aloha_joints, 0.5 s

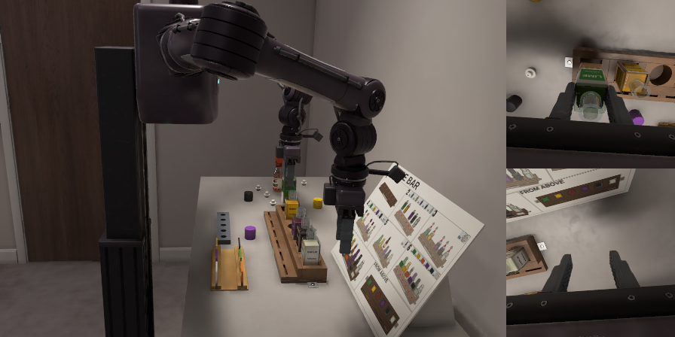R joints 110 78 -127 113 -72 -3 -48, 387 -378 1057, 0 0 -100, -15 -99 0, 50. L joints 86 47 -112 118 -69 -14 -21, 366 176 1005, 0 0 -100, 0 -100 0, 39. Torso joints 914. Base. Camera 137 -1172 1432, 8 96 -27, 100 -8 3
[1.509, 0.825, -1.962, 2.060, -1.196, -0.242, -0.371, 0.36, 1.916, 1.357, -2.214, 1.965, -1.262, -0.051, -0.844, 0.46, 0.914, 0.000, 0.000, 0.000]

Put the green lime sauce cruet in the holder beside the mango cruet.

[1.484, 0.815, -1.973, 2.034, -1.172, -0.259, -0.398, 0.27, 1.915, 1.355, -2.213, 1.965, -1.261, -0.051, -0.843, 0.46, 0.914, 0.000, 0.000, 0.000]
